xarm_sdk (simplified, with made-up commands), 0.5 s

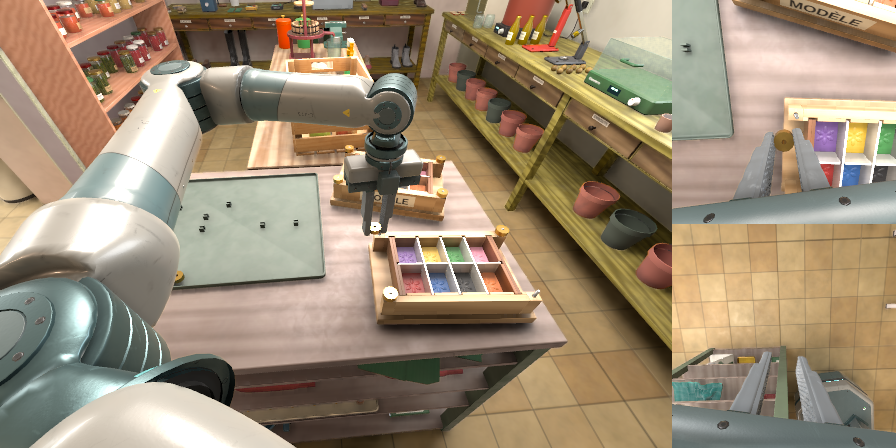R 746 -372 1001, 0 0 -100, -88 -48 0, 35. L 529 226 966, 0 0 -100, 71 -71 0, 25. Base. Head 34 45. Camera 124 46 1410, 58 40 -71, 56 -83 0
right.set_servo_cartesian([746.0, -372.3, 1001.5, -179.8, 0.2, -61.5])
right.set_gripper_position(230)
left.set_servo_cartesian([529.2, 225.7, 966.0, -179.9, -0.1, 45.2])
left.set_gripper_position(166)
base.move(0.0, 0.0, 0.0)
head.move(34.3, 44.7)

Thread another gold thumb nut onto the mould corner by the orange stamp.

right.set_servo_cartesian([745.8, -372.8, 1001.2, -179.9, 0.2, -61.5])
left.set_servo_cartesian([554.4, 82.5, 966.0, -179.9, 0.1, 56.5])
left.set_gripper_position(3)
base.move(-0.2, 0.1, 0.0)
